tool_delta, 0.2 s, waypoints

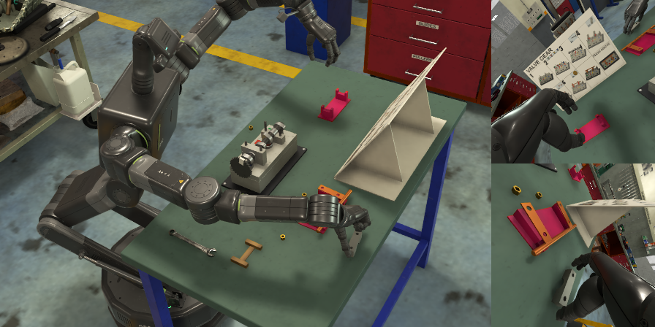R 199 1239 1065, 30 94 -14, 42 0 91, 89, tips 15 -5 124, 24 99 125, 7 99 125, -10 40 66, -21 39 60. L 165 1057 1663, 0 100 0, -82 0 58, 46, tips 14 -16 125, 24 -76 125, 6 -77 125, -10 -40 66, -21 -39 59. Camera 2119, -5 67 74, 100 7 0

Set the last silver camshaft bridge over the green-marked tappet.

R503500508501501501501t500500500i500500500m500500500l499501499 L500500500500500500501t500500499i500500500m500500500r500500499l500500500
